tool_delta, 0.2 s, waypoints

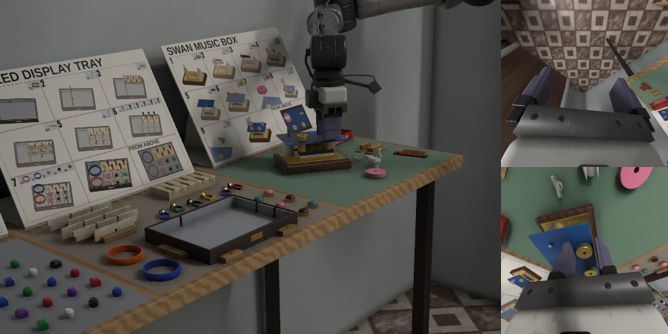R 157 394 1548, 0 100 0, 21 0 -98, 35. L 698 247 1419, 0 100 0, -99 0 14, 94. Base. Camera 479, -1 29 96, 100 3 0

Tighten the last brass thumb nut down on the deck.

R500499501499499443500 L500500500 B500500500
